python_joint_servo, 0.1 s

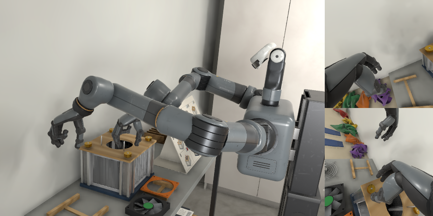R joints 105 23 -80 94 72 -65 67, 521 226 233, 0 0 -100, 83 55 0, 46, tips 17 15 124, 27 80 125, 6 77 125, -13 40 67. L joints 86 93 -75 97 86 -63 35, 639 420 283, 0 0 -100, -99 -13 0, 44, tips 17 -17 123, 26 -77 124, 6 -77 125, -13 -40 67. Torso joints 628. Base. Camera 62 1182 697, 32 -90 -29, -94 -35 6
right.servo_j([1.841, 0.399, -1.391, 1.634, 1.259, -1.141, 1.167])
right.gripper.move(0.046)
right.move_thumb(0.017, 0.015, 0.124)
right.move_index(0.027, 0.080, 0.125)
right.move_middle(0.006, 0.077, 0.125)
right.move_ring(-0.013, 0.040, 0.067)
left.servo_j([1.495, 1.627, -1.305, 1.700, 1.503, -1.097, 0.618])
left.gripper.move(0.044)
left.move_thumb(0.017, -0.017, 0.123)
left.move_index(0.026, -0.077, 0.124)
left.move_middle(0.006, -0.077, 0.125)
left.move_ring(-0.013, -0.040, 0.067)
torso.move(0.628)
base.move(0.000, 0.000, 0.000)

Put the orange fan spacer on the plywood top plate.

right.gripper.move(0.096)
right.move_thumb(0.017, -0.029, 0.113)
right.move_index(0.031, 0.123, 0.111)
right.move_middle(0.006, 0.118, 0.116)
right.move_ring(-0.016, 0.084, 0.111)
left.move_ring(-0.013, -0.040, 0.066)
